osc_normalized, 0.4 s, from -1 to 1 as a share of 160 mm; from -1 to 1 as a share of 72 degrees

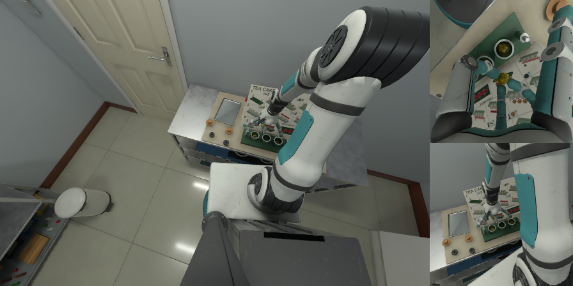R 454 -73 178, 1 0 -100, 97 -26 0, 22, tips 0 -19 132, 108 -35 134, 12 16 132, -11 15 132, -106 -35 135. Base. Camera 1 190 919, 40 2 -91, 6 -100 0

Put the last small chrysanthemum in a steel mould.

[-0.145, -0.227, -0.183, -0.001, -0.002, -0.014, 0.73, 0.000, 0.000, 0.000, 0.000, 0.000, 0.000, 0.000, 0.000, 0.000, 0.000, 0.000, 0.000, 0.000, 0.000, 0.000, 0.000, 0.000, 0.000]
